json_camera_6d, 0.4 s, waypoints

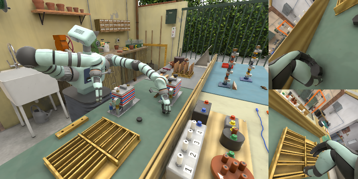R -190 47 673, -9 93 36, 28 37 -89, 38, tips 12 14 104, 20 64 105, 5 65 105. L 211 148 866, 3 90 44, -33 -40 85, 31, tips 13 -17 104, 20 -60 106, 5 -61 105. Base. Camera 537, -3 -90 -44
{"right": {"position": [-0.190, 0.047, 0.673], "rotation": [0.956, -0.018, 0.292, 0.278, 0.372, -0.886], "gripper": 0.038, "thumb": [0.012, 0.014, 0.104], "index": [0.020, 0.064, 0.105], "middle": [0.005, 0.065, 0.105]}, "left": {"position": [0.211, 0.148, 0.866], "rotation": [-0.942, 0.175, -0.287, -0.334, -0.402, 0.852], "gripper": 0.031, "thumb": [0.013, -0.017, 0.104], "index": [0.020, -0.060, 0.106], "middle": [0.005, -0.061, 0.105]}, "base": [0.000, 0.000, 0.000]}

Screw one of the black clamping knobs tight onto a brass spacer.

{"right": {"position": [-0.190, 0.047, 0.673], "rotation": [0.956, -0.018, 0.292, 0.278, 0.372, -0.886], "gripper": 0.038, "thumb": [0.012, 0.014, 0.104], "index": [0.020, 0.065, 0.105], "middle": [0.005, 0.064, 0.105]}, "left": {"position": [0.211, 0.148, 0.866], "rotation": [-0.942, 0.175, -0.287, -0.334, -0.402, 0.852], "gripper": 0.013, "thumb": [0.014, -0.037, 0.100], "index": [0.019, -0.049, 0.103], "middle": [0.005, -0.051, 0.102]}, "base": [0.000, 0.000, 0.000]}
